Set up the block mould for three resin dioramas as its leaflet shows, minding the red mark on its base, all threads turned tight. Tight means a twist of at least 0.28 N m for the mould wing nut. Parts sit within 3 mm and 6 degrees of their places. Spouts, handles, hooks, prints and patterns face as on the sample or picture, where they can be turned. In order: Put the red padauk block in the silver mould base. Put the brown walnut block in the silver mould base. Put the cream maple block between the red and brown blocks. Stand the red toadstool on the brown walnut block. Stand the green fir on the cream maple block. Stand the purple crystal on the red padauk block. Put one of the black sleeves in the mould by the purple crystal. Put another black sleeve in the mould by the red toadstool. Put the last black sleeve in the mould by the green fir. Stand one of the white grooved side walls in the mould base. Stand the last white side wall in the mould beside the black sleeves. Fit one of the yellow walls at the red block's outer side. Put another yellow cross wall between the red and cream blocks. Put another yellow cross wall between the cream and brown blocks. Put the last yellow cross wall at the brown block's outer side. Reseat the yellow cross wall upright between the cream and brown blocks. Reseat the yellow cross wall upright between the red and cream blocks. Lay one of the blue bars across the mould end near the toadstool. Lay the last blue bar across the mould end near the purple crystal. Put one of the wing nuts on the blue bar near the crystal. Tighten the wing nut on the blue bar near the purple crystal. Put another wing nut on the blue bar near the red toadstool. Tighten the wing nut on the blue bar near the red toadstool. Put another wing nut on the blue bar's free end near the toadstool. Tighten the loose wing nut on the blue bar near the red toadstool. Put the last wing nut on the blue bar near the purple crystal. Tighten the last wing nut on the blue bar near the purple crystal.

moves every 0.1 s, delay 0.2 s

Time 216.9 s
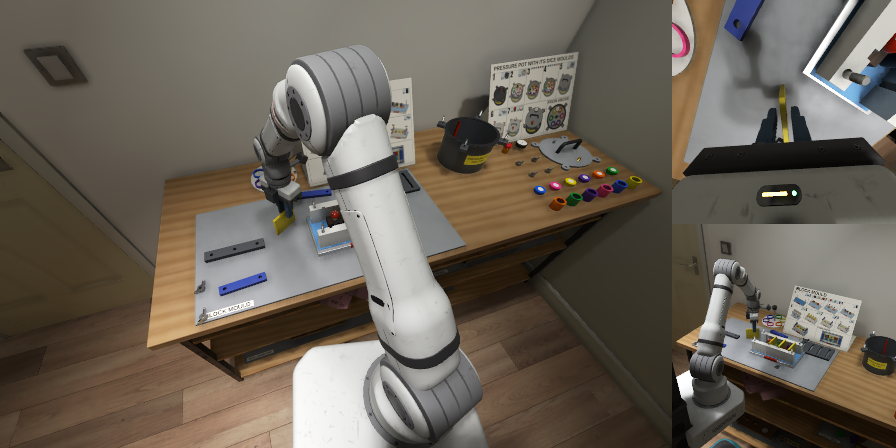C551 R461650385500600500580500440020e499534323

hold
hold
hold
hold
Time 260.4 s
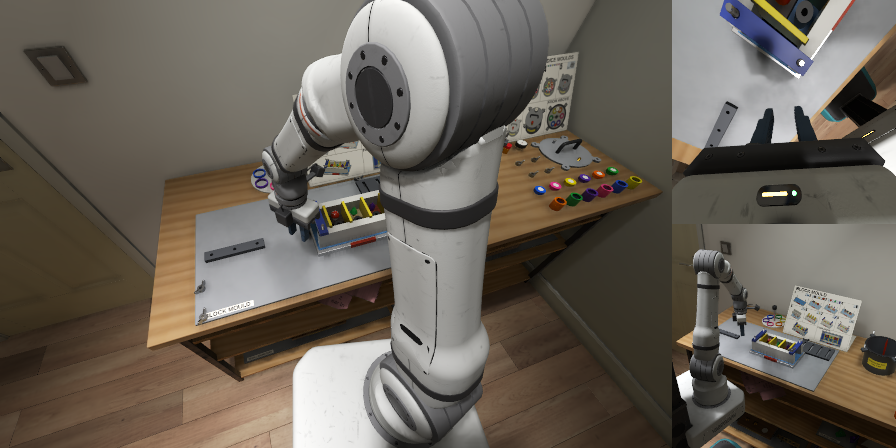C551 R469637351501600501585500447030e510517296

R446512480500494501500
R447512480500494501500
R447512480500494501500
R447512480500494501500
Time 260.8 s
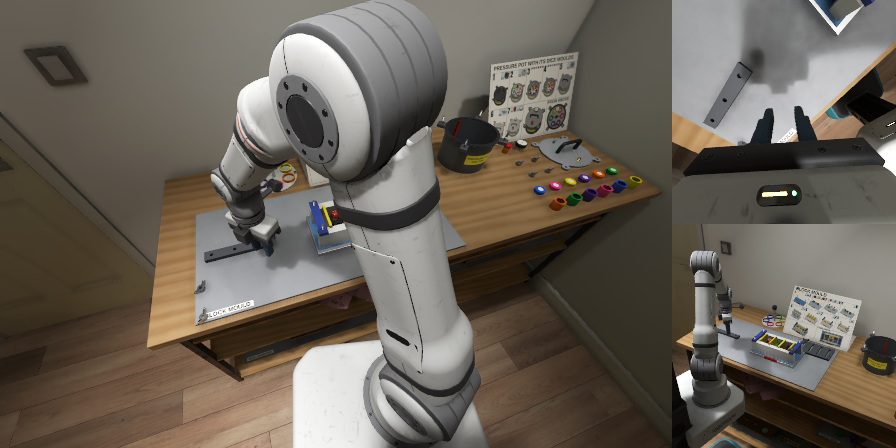C551 R447641343501600501589500455030e497522297

R447512480499493501500
R448512481499494500500
R450514482500494500500
R461516485500495501500
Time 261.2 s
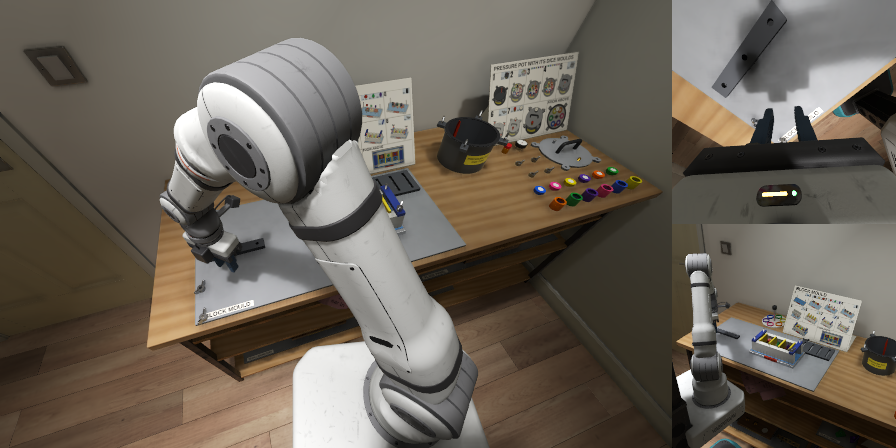C551 R425646334501600500593500463030e483529297

R475516490
R488513496500499501500
R494509498
R498506499
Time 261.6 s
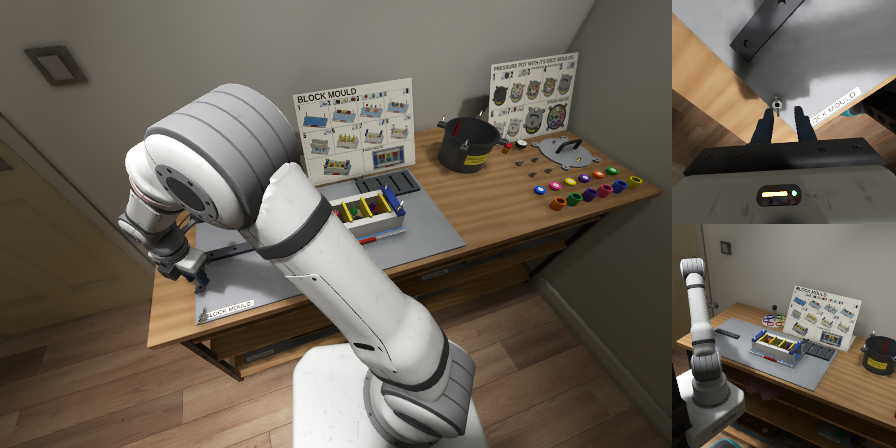C551 R410653329500600500595500468030e473535297

R500503500
hold
hold
hold
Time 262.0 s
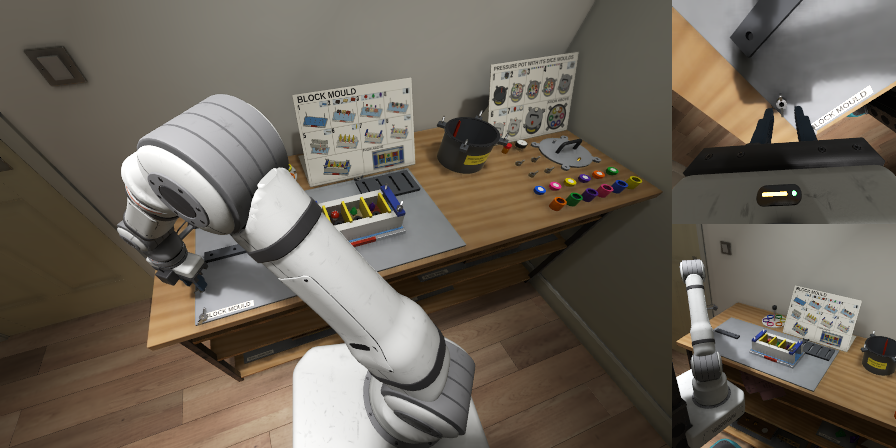C551 R409655329500600500595500469030e473536297

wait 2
R499507503
R498514505
R498518504
R499517501500501500500
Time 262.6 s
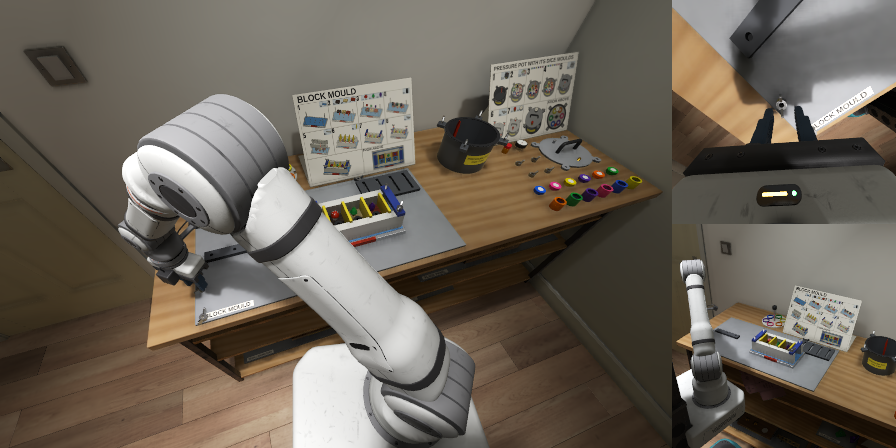C551 R409657330500600500595500469030e471538299

R500510500
hold
hold
R500500499500500500481
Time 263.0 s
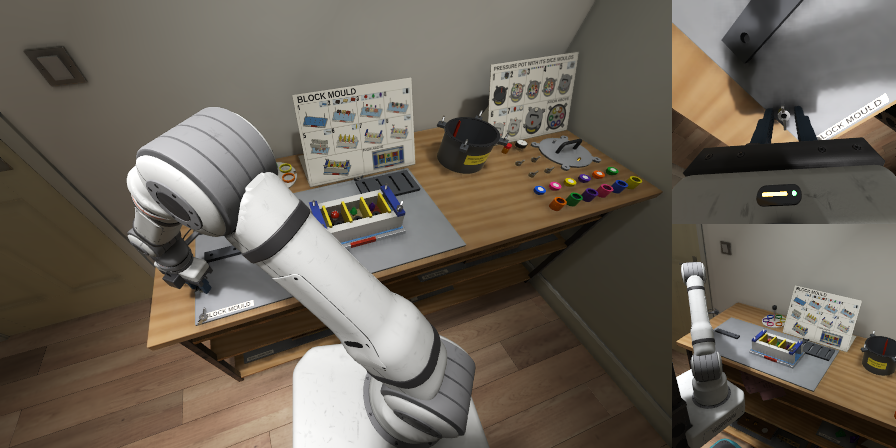C551 R409663330500600500595500468030e469540300

hold
R500500500
hold
hold
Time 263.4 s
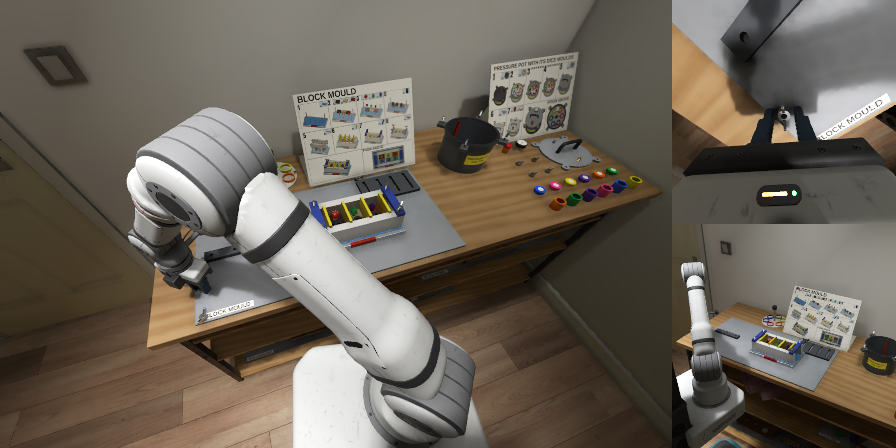C551 R409663330500600500595500468020e469540300

hold
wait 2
R502492501500498500500
R506485505500495500500
R518479513500487500500
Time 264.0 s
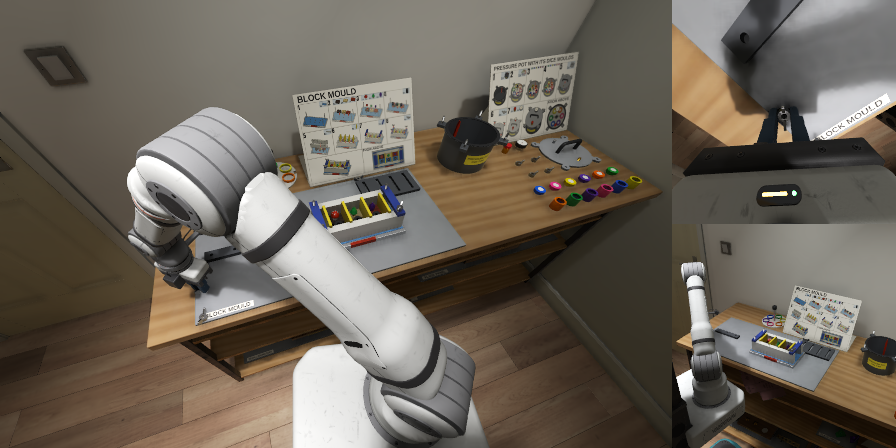C551 R409662330500600500595500469017e470540300

R530478522500479500500
R537478528499474500500
R540481531499472500500
R541483531500470500500
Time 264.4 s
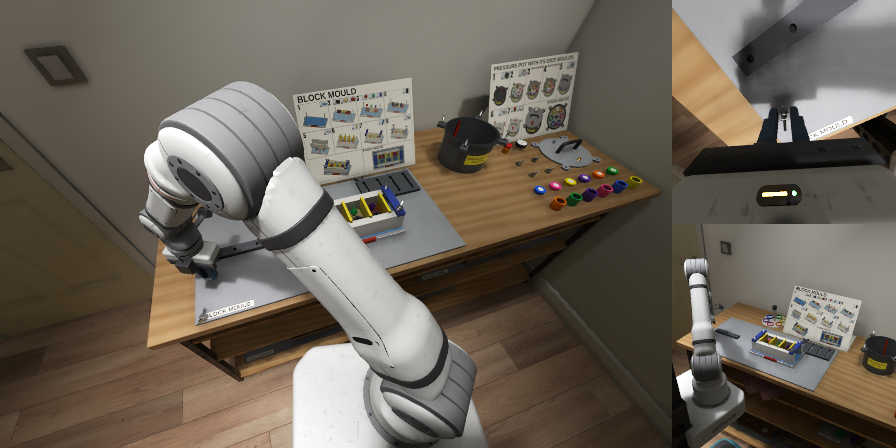C551 R420653338500600500600500495017e479533301

R542484531501469500500
R542483531501470499500
R541484532500470499500
R541484531500470500500
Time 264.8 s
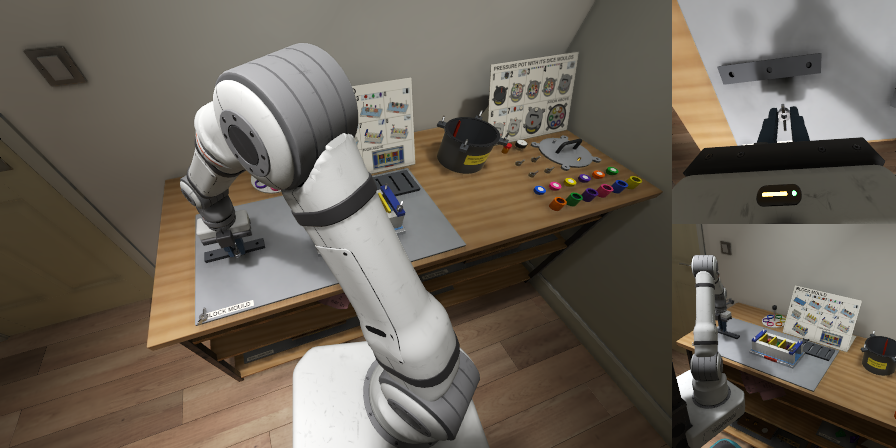C551 R437646352500600500593500538017e491527305

R541484531500470500500
R541483531500470500500
R540483532500469499500
R541483532501469499500
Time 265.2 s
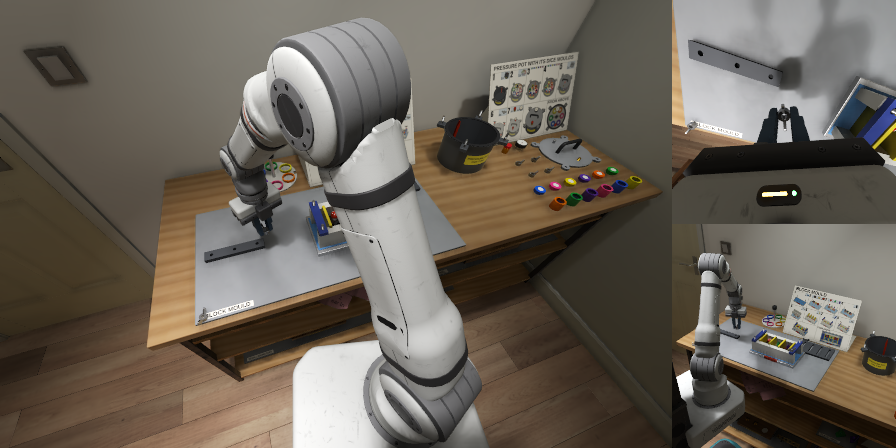C551 R455639365499600500568501573017e501524307

R541484531501470500500
R540485530500471500500
R538487529500472500500
R530495523500477500500
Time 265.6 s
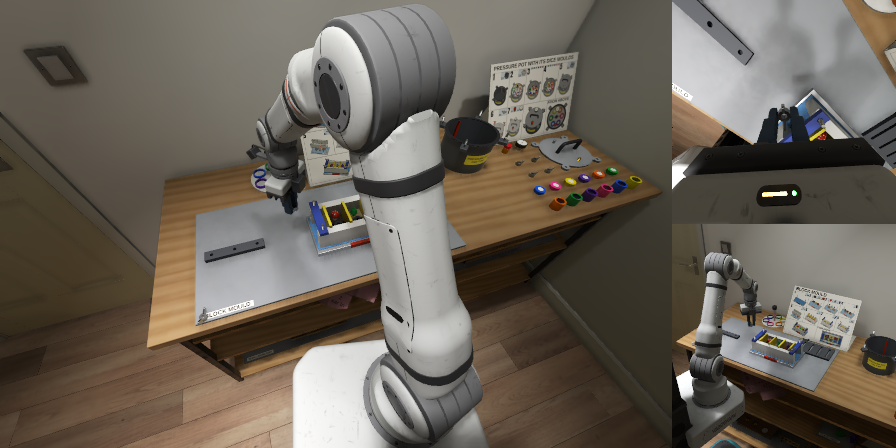C551 R472632378500600500531500595017e509523310

R520503516500484500500
R510507508501492499500
R504507503501497499500
R501505500500499500500
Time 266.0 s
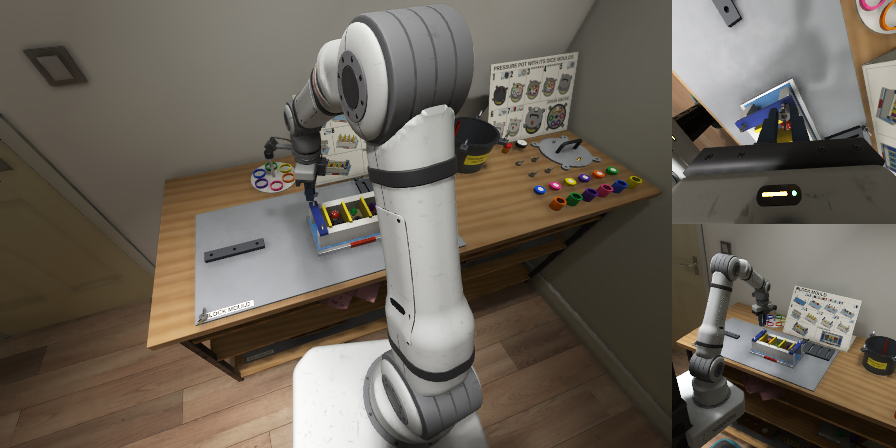C551 R482632385500600499507501600017e513524312

R500503500
hold
hold
hold
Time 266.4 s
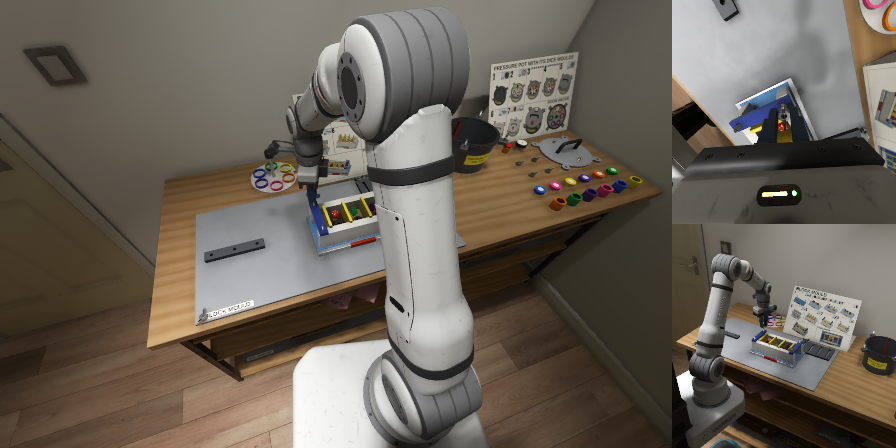C551 R482634385500600500506500600017e513524314

R500500500
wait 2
R500501500
R500503500
R501505500501500500500
R501505500
R500505500
R500505500
